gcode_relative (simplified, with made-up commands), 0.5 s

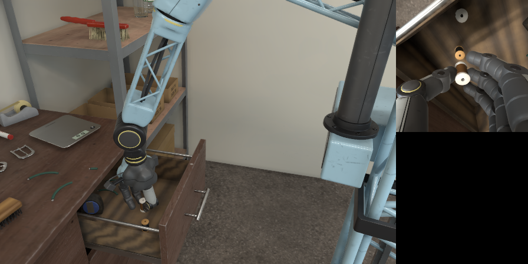R -5 700 125, 12 4 -99, 42 90 9, 12, tips 0 -19 175, 30 15 178, 0 17 178, -30 14 177. Camera -624 248 806, 79 35 -50, 40 -91 0

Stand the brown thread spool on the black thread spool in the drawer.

G91 G1 X0.3 Y1.3 Z-41.3 A0.5 B-0.2 C0.0 S9.1
